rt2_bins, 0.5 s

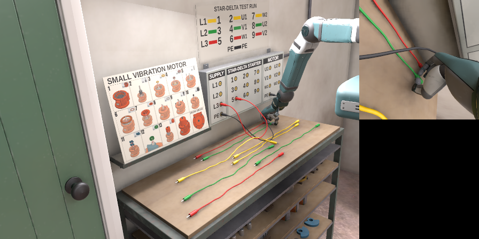R 640 -309 875, 0 -35 -94, 100 -5 2, 1, tips 17 34 107, 18 57 108, 7 43 74. Camera -183 1025 1472, 72 -61 -33, -66 -74 -9

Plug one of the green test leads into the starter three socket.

0 128 128 128 128 128 128 255 129 137 122 130 119 122 128 128 124
